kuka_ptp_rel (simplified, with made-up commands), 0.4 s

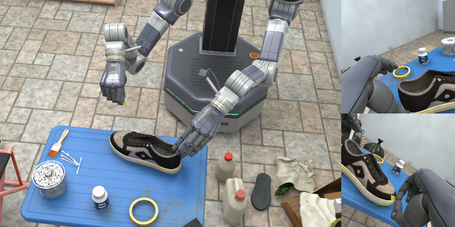R joints 45 52 -19 98 41 -87 0, 571 -359 557, 38 13 -92, 93 -4 38, 0, tips 17 38 106, 19 50 107, 6 44 67, -10 41 61, -21 40 55. L joints -17 73 -14 46 30 -54 13, 707 -151 572, 18 -54 -82, -88 28 -38, 96, tips 15 12 123, 21 -104 125, 4 -106 126, -12 -107 122, -28 -104 102. Torso joints 23. Camera 1400 -169 1518, -64 -2 -77, -7 100 3

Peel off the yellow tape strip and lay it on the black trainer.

R: PTP_REL {A1 -5.44, A2 10.14, A3 -2.61, A4 -16.00, A5 -2.09, A6 1.06, A7 4.19}
R: GRIP(0.2)
L: PTP_REL {A1 -0.08, A2 -0.03, A3 0.01, A4 -0.34, A5 0.03, A6 0.34, A7 -0.15}
